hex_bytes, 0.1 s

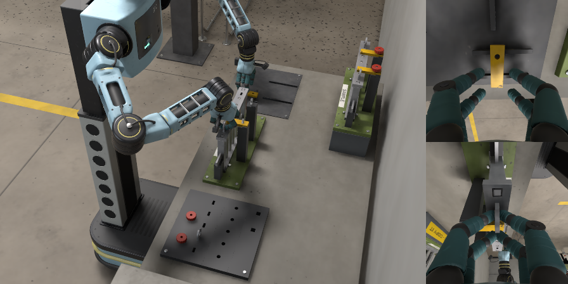R 46 1127 1318, 12 90 42, -95 -1 30, 0, tips 18 -8 131, 19 8 131, -19 4 130, -19 -6 130. L 137 1277 1728, 0 100 0, -34 0 -94, 35, tips 19 26 131, 19 -26 131, -19 -26 131, -19 26 131. Base. Camera 1319, 0 68 73, 100 0 0

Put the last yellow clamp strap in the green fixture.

800800800800800800FFF7FD7F280380081881980080D80D8007E981B80080085D800800800AEA800800800800800800800800800800800800800800800
